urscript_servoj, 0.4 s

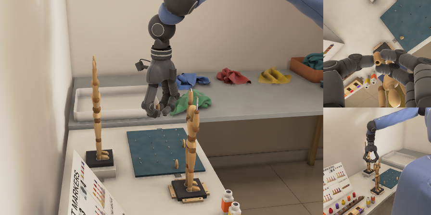R joints 127 12 -118 100 -64 32 -74, 732 55 263, 1 0 -100, -33 -95 -1, 4, tips 0 -15 158, 15 15 160, -15 8 159. Torso joints 564. Camera 471 1027 709, 23 -89 -39, -97 -26 2
servoj([2.2234, 0.2064, -2.0577, 1.7519, -1.1208, 0.5565, -1.2910])
rq_move(248)
set_thumb([0.000, -0.015, 0.158])
set_index([0.015, 0.015, 0.160])
set_middle([-0.015, 0.008, 0.159])
set_torso([0.564])

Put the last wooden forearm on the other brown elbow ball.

servoj([2.3235, 0.2275, -1.9751, 1.8315, -1.1683, 0.6387, -1.1815])
rq_move(253)
set_thumb([0.000, -0.014, 0.158])
set_index([0.015, 0.011, 0.159])
